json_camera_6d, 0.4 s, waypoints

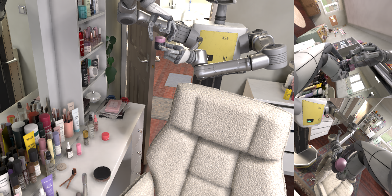R 58 -260 1098, -6 89 46, 100 4 6, 59, tips 12 13 134, 26 89 136, 7 89 135, -11 43 71. L 62 -230 1113, -92 -38 -13, 9 -50 86, 24, tips 14 -24 134, 16 -78 135, 7 -49 68, -11 -47 60. Camera 921, 6 -89 -45
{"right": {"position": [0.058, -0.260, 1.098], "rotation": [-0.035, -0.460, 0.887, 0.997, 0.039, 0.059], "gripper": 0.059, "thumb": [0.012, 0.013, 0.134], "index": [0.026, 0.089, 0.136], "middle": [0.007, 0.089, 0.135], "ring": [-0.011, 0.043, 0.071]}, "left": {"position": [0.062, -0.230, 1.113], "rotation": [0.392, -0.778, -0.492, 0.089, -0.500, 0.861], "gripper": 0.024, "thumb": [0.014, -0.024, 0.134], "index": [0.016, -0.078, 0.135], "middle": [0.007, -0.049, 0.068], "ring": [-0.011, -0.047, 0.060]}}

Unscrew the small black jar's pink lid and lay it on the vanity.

{"right": {"position": [0.059, -0.262, 1.098], "rotation": [0.657, -0.308, 0.689, 0.752, 0.341, -0.564], "gripper": 0.059, "thumb": [0.013, 0.013, 0.134], "index": [0.026, 0.089, 0.136], "middle": [0.007, 0.089, 0.135], "ring": [-0.011, 0.044, 0.070]}, "left": {"position": [0.062, -0.231, 1.114], "rotation": [0.392, -0.778, -0.491, 0.088, -0.499, 0.862], "gripper": 0.008, "thumb": [0.015, -0.065, 0.118], "index": [0.023, -0.033, 0.116], "middle": [0.007, -0.048, 0.068], "ring": [-0.011, -0.047, 0.060]}}
